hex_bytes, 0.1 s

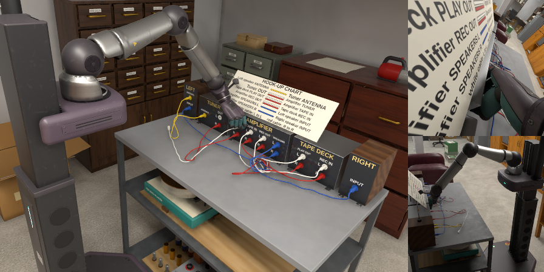R 189 630 1306, 15 98 13, 66 0 -75, 6, tips 16 31 107, 18 60 109, 6 45 63, -10 43 56, -22 42 51. Base. Camera 697, 3 46 89, 100 -6 0

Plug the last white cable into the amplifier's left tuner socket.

7708097E081088E7CAE1580280E80380080080080080380E8007E68118067ED810800800800
